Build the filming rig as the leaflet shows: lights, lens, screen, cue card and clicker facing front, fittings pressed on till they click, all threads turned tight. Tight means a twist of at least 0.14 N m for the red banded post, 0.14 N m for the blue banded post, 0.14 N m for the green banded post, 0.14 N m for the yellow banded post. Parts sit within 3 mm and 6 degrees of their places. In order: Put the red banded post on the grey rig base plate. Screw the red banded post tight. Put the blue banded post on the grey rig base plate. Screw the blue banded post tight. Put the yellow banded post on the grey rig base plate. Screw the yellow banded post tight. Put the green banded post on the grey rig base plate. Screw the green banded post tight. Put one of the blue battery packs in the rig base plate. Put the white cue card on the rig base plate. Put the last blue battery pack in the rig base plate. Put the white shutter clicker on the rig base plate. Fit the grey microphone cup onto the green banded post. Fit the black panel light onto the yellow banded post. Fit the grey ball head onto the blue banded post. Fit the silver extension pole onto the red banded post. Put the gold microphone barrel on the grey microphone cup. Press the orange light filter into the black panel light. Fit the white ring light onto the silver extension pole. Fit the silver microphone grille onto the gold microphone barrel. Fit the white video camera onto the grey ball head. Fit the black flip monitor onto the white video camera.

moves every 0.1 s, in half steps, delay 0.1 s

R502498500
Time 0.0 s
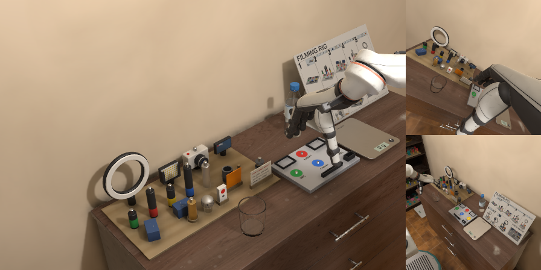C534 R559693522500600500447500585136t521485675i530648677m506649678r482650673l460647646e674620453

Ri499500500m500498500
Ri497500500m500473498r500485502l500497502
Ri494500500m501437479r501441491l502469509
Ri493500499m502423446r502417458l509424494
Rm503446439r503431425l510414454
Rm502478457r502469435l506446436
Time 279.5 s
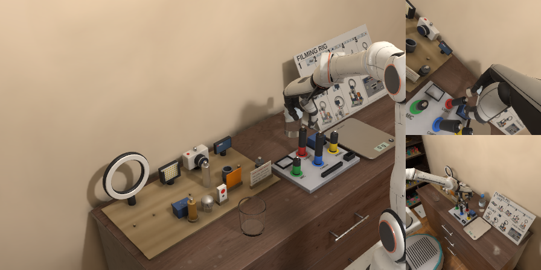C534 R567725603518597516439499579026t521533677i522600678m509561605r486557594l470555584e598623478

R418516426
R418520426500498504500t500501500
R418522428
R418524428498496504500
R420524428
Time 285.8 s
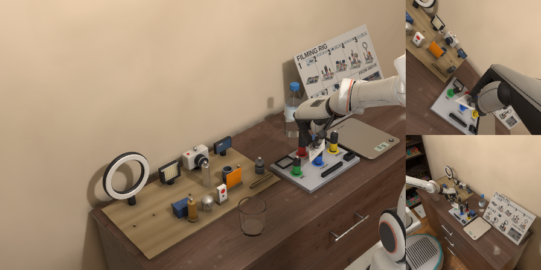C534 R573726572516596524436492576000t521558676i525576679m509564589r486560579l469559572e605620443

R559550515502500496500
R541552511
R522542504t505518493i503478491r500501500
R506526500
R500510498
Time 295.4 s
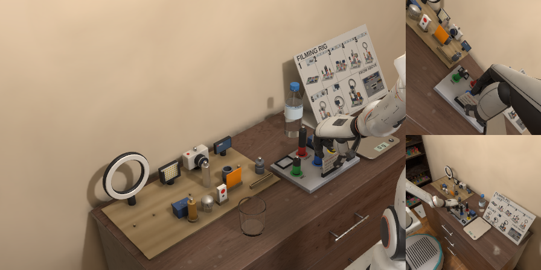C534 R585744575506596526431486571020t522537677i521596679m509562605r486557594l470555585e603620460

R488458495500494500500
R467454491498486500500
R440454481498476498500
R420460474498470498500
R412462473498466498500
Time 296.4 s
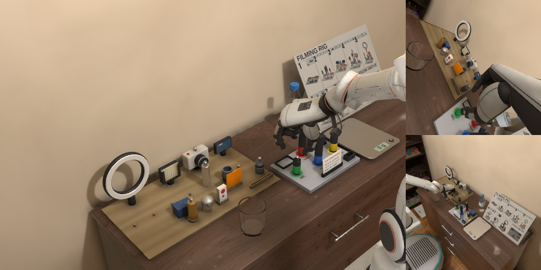C534 R552725565500597525407491535034t522528677i521605679m509562606r486557594l470555585e603619451

R407482471496462500500
R405486469498462500500
R407490471498462500500
R407496471498464500500
R405502471498462500500
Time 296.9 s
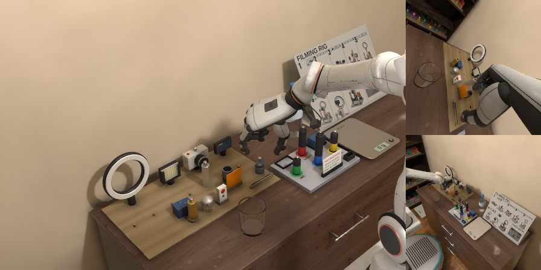C534 R527720558494597522400494501045t521521677i521612678m509562606r486557594l470555585e600620460

R407508471500462500500
R407514471500462500500
R409524469500464500500
R407534469500464500500
R405540471500462500500
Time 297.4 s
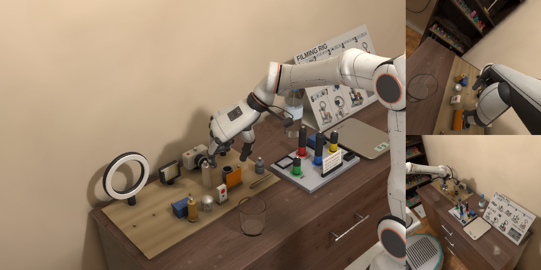C534 R501723550491598519406497467045t521520677i521612678m509562606r486557594l470555585e590622473

R405544471500462500500
R412548473500464500500
R414554473502466500500
R428558478502472502500
R448560482500480502500
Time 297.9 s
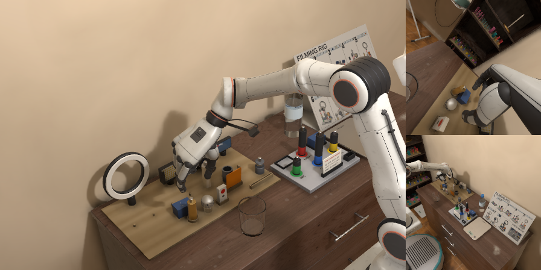C534 R476736543488598516422501437045t521520677i521612678m509562606r486557594l470555585e571632487

R469554490500486502500
R488540495
R500520500
R504506500
hold
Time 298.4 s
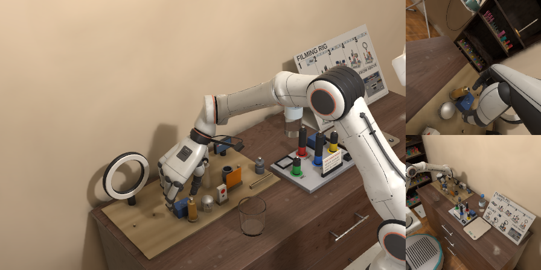C534 R468748540486598515430501429045t521520677i521612678m509562606r486557594l470555585e563638492

R502500500
hold
hold
hold
R504496500
hold
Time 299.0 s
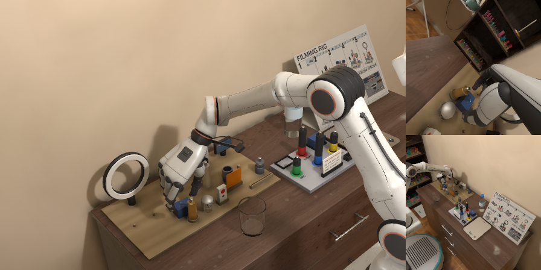C534 R468748540486598515430501429045t521520677i521612678m509562606r486557594l470555585e563638493

hold
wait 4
R502510500
R502522500
R502530500
R502524500500500502500
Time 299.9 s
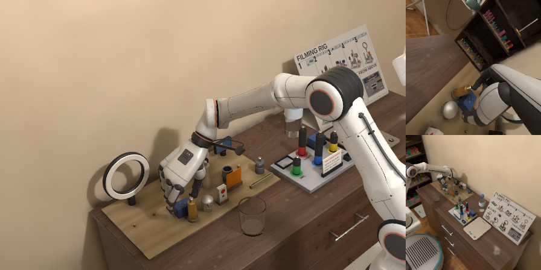C534 R468752540486598515430501429045t521520677i521612678m509562606r486557594l470555585e562639493

R504514500
hold
hold
Rt500506500i500498500
Rt500508500i500495500
hold
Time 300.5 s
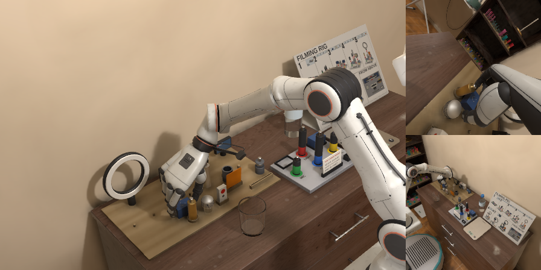C534 R469755540485598515430500429044t521522677i521612678m509562606r486557594l470555585e562640494

Rt500505500i500496500
Rt500504500i500496500
Rt500505500i500496500
Rt500508498i500493499m500500499
Rt502527493i503474494m500500496r500500497l500501497
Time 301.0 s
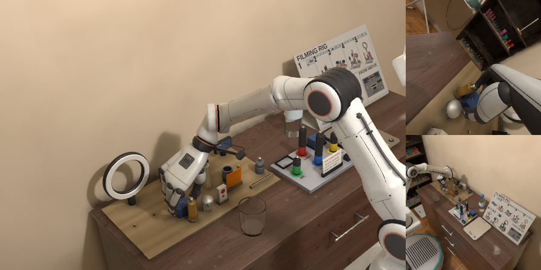C534 R469754540485598515430500429033t521530677i521606678m509562606r486557594l470555585e562640494

Rt504544485i506457486m500499495r500500496l501500496
Rt505549482i507451482m500500495r500500496l501501496
Rt506549482i507450482m500500495r500500496l501501496
Rm500500496r500500496l501501496
Rm500500496r500501496
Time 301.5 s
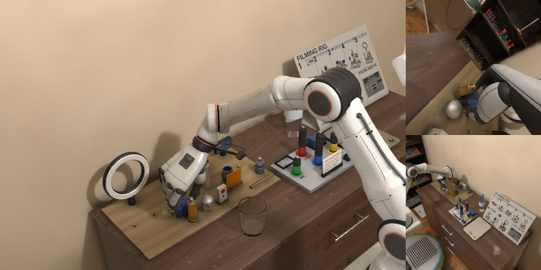C534 R469755540485598515430500429028t521534676i520605677m509562598r486557588l470557579e562640494

Rt505548482m500500496r499501496l500501497
Rm500500496r499501496l500501497
R502494500m500500496r499501496l500501497
R502484500
R502468500500502500500m500501497r500502498l500501498
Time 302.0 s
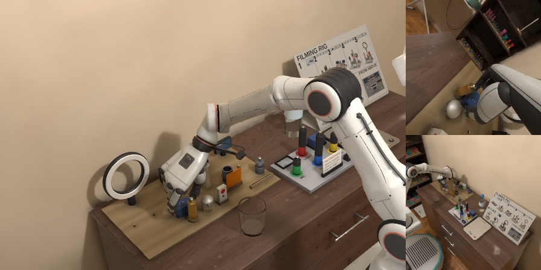C534 R468754540485598515430500429028t521534676i520605677m509562592r486558582l470558574e562640494

R508444503500508500500
R515422507500514500500m500502498r500502498l500501499
R525418514498524500500
R534430519498534500500
R538448523500538500500
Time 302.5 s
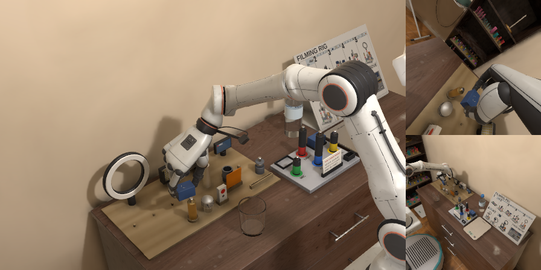C534 R472738543487598516420500440029t521534676i520605677m509564589r486560580l469559572e568634489

R538458523500538500500
R536468521500538500500
R536474521502538500500
R536476523502538500500
R536478523502538498500
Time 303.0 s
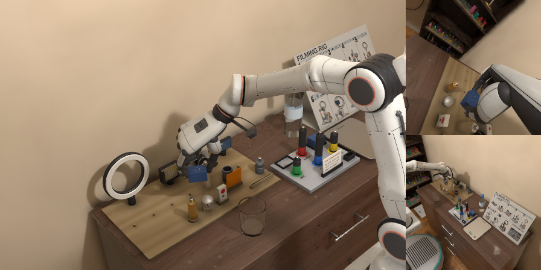C534 R482729549494598519404499473029t521534676i520605677m509564589r486560580l469559572e579626480

R536480523500536498500
R536480521502538500500
R538482523502538500500
R538482521502538500500
R536486523502538498500
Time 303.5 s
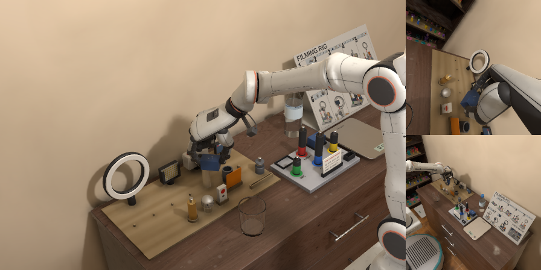C534 R492724556501598520400500509029t521534676i521605677m509564589r486560580l469559572e587623473

R534488523502538498500
R534488523502538498500
R536490523502536498500
R538492523502536498500
R536494525502538498500
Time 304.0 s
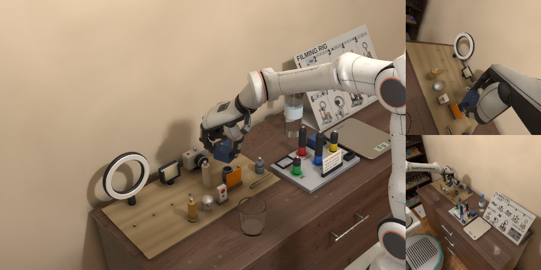C534 R502721562509598518410500543029t521534676i521605677m509564589r486560580l469559572e591621468

R536496525502538498500
R536498523502538498500
R536500523502538498500
R536502525502538498500
R538504527502538498500
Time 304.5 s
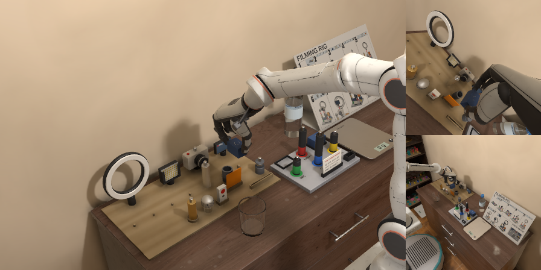C534 R512721568514598513431500573029t521534676i521605677m509564589r486560580l469559572e592621466

R536506525502538498500
R538508525502538496500
R538510525502538496500
R538514525502538496500
R538516525502538496500
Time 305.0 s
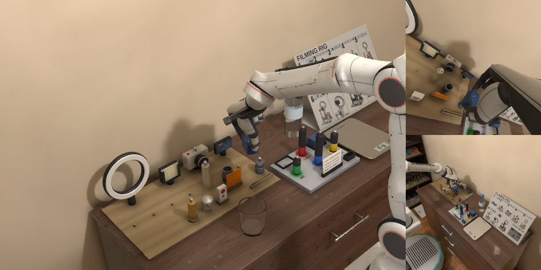C534 R522724575518598507462500592029t521534676i521605677m509564589r486560580l469559572e591621468

R536516525502538498500
R538520525502538498500
R538522525500538496500
R538524525500538496500
R538524527500540498500
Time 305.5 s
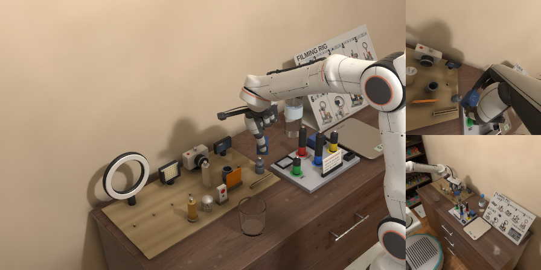C534 R532729581520598500496501600029t521534676i521605677m509564589r486560580l469559572e586623474

R538526525500540498500
R538526525502538498500
R538524525502536498500
R540524523500538498500
R538524523500538498500
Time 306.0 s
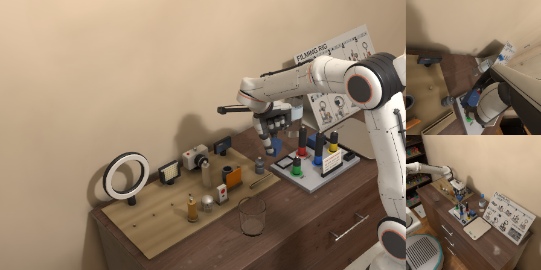C534 R542736588519598493533501595029t521534676i521605677m509564589r486560580l469559572e580627483

R538524523500538498500
R536524523500536498500
R532526520500528498500
R523530514500520498500
R513528507500512498500
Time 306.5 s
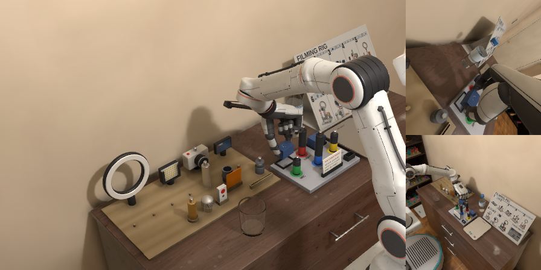C534 R551744594516598487561501579029t521534676i521605677m509564589r486560580l469559572e576633494

R504522502
R502512498
hold
Rt504548483r499501499
hold
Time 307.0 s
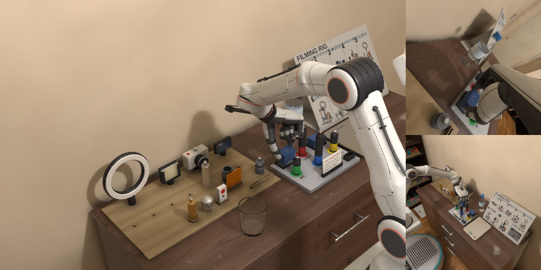C534 R552748594516598486563501577029t521534676i521605677m509564589r486560580l469559572e574636497

hold
hold
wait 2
R502498498502502500500
R500500498502504500500
R500502498500506500500
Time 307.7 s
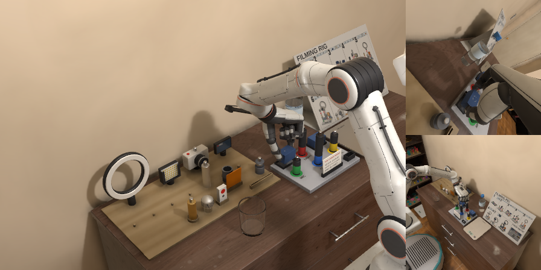C534 R552748594516598486564500577029t519534676i521605677m509564589r485561579l469559572e574636497

R500502498500506500500
R500502498502504500500t507548482
R500502498502504500500
R500504498500504500500
R500506498
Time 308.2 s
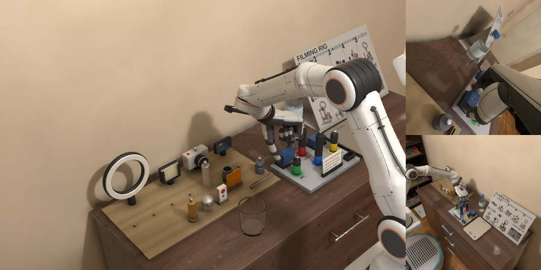C534 R551749594516598487567499574029t519534676i521605677m509564589r485561579l469559572e573637498

R502506498
R502504500
R502504500
hold
R502500498
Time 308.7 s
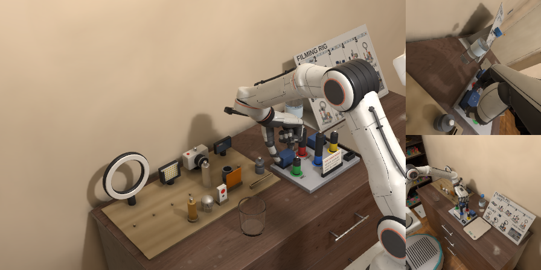C534 R551751594515598486568500573029t519534676i521605677m509564589r485561579l469559572e572637499

hold
hold
hold
R500504500t508545484i507453484
R500510500t508543485i507455485
R502516498t507542486i507456486
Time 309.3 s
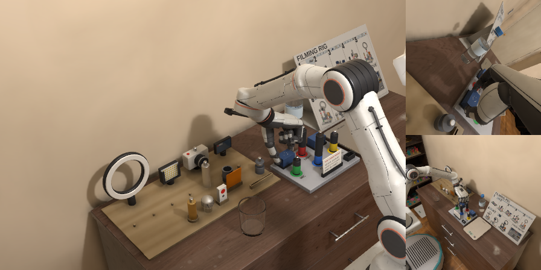C534 R551752594515598486568499573029t519534676i520605677m509564589r485561579l469559572e572638499

R502524498t507541487i507457487
R500530498t507540487i506458487
R502534498
Rt507540487i507459488
R502532498i506460488
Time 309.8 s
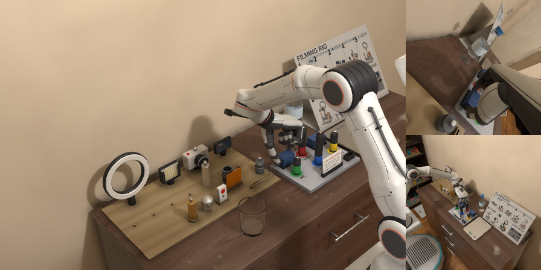C534 R551753594515598487568499573029t518533676i520604677m509564589r485561579l469559572e571638500

Rt507540488
hold
R504530496
R504522496
R504514496
R502504498
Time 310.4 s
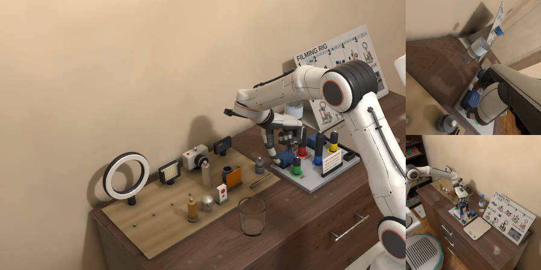C534 R551753594515598487568499573029t517533676i520604677m509564589r485561579l469559572e571638500

R502498498t505530492i505470493
R502496498t502510498i502490499
Rt499500500i500501500
Rt499499500i499501500
Rt499499500i499501500
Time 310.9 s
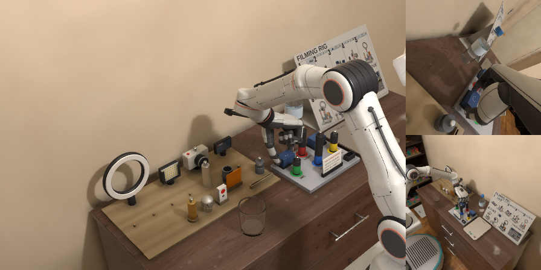C534 R551752594516598486568499573032t518532676i520606678m509564589r485561579l469559572e572638500

Rt500499500i500501500
Rt500494500i500505500m500499503r500499502l500499502
Rt502490500i501507500m500499508l500500504
Rt502493500i501505500m500497511r500497508l501497507
Rt502497500i501500500m500498510r500498506l501499504
Rt502500500i501497500m500500508l501498507
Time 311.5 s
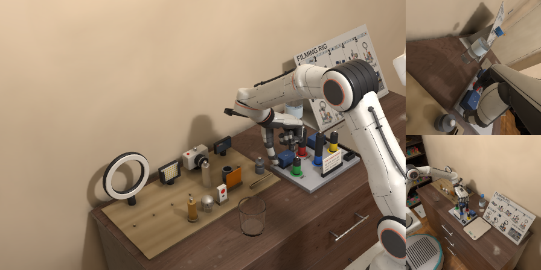C534 R551752594515598486568500573044t519522676i520613678m509562596r485559583l468558576e572638499

Rr500500503l501499505
Rm499501503r500500503l501498504
Rr500500503l501500502
Rm500500501r500500503l501500501
R502496498r500500503l501500501
